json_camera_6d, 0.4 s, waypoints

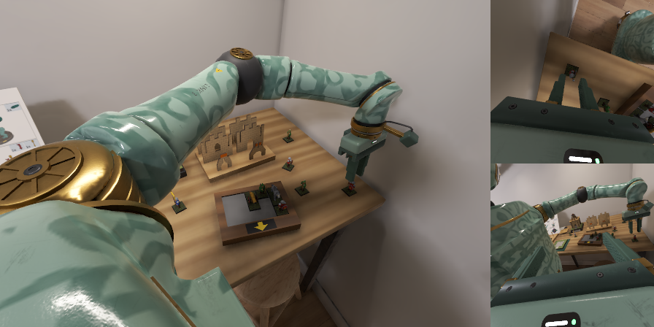R 297 163 102, -72 -42 55, 70 -40 59, 110. L 287 26 579, 9 81 58, -84 37 -39, 26. Base. Head 55 43. Camera 1333, 0 -73 -68
{"right": {"position": [0.297, 0.163, 0.102], "rotation": [0.030, -0.813, -0.582, 0.697, -0.400, 0.595], "gripper": 0.110}, "left": {"position": [0.287, 0.026, 0.579], "rotation": [0.533, 0.457, -0.712, -0.841, 0.374, -0.390], "gripper": 0.026}, "base": [0.000, 0.000, 0.000], "head": [0.951, 0.753]}

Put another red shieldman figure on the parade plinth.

{"right": {"position": [0.296, 0.163, 0.102], "rotation": [0.030, -0.812, -0.583, 0.697, -0.401, 0.594], "gripper": 0.110}, "left": {"position": [0.287, 0.054, 0.600], "rotation": [0.449, 0.490, -0.747, -0.890, 0.317, -0.327], "gripper": 0.026}, "base": [0.000, 0.000, 0.000], "head": [0.951, 0.753]}
